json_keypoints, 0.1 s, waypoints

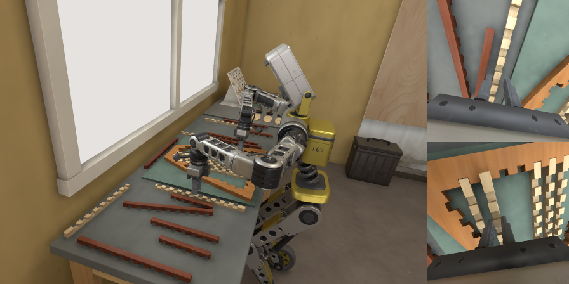R 280 -14 48, -1 24 -97, 1 97 24, 15. L 372 379 46, 0 0 -100, -1 -100 0, 25. Base. Camera 96 1224 670, 23 -88 -42, -95 -29 8
{"right": {"points": [282.0, -42.8, 164.3, 280.2, -30.8, 43.6, 280.7, 3.5, 52.2]}, "left": {"points": [371.9, 378.8, 165.8, 371.9, 356.3, 45.8, 372.2, 401.7, 45.9]}, "base": [0.0, 0.0, 0.000]}

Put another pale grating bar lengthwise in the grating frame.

{"right": {"points": [282.2, -42.7, 161.8, 281.4, -23.1, 43.0, 281.6, -3.7, 47.9]}, "left": {"points": [372.0, 380.6, 159.7, 371.3, 356.3, 40.0, 371.7, 401.7, 39.4]}, "base": [0.2, 0.0, 0.001]}
